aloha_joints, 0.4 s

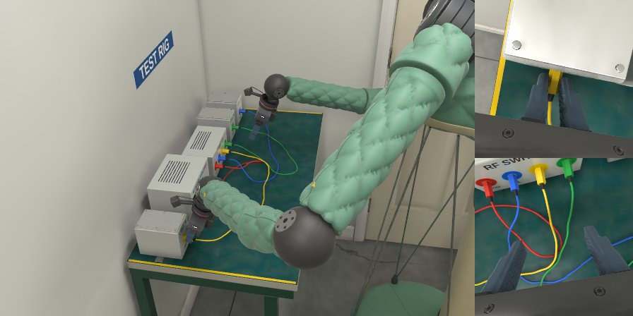R joints 14 15 -34 106 12 -86 23, 708 -53 928, 40 10 -91, 25 -97 0, 70. L joints 29 60 -62 100 33 -56 65, 690 453 841, 39 10 -92, 25 -97 0, 14. Torso joints 945. Base. Camera 23 1317 1878, 40 -72 -57, -89 -46 -5
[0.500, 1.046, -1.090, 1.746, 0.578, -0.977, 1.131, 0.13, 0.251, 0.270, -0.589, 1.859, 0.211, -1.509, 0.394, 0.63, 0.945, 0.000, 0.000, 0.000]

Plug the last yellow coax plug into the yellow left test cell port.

[0.500, 1.047, -1.090, 1.749, 0.580, -0.978, 1.130, 0.25, 0.252, 0.270, -0.589, 1.858, 0.211, -1.509, 0.394, 0.63, 0.945, 0.000, 0.000, 0.000]
